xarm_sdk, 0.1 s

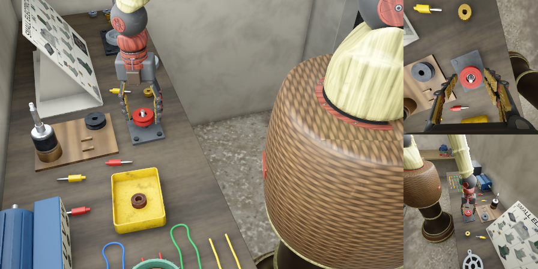R 510 -229 56, 0 0 -100, -100 -3 0, 71. Camera 309 561 699, 4 -74 -67, -100 -4 -1
arm.set_servo_cartesian([509.6, -228.9, 56.1, -179.8, -0.2, -88.5])
arm.set_gripper_position(458)

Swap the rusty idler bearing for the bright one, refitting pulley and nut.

arm.set_servo_cartesian([509.6, -228.8, 60.1, -179.7, -0.1, -87.0])
